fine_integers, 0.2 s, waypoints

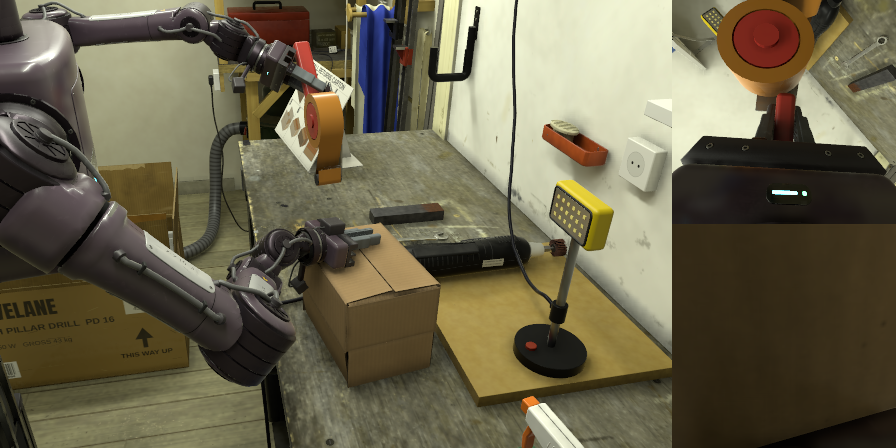R 596 91 203, 96 23 -16, -23 97 2, 15. L 576 346 423, 79 -42 -45, 1 73 -68, 22. Base. Camera 191 -799 765, 31 82 -48, 94 -34 1
59624,9126,20291,-1875,17269,1848,1500,57571,34609,42347,-3968,21078,-8271,2191,0,0,0

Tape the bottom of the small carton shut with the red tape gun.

59491,9015,19744,-1843,17323,1852,1500,57545,34608,42473,-4011,21044,-8363,0,4,-1,0
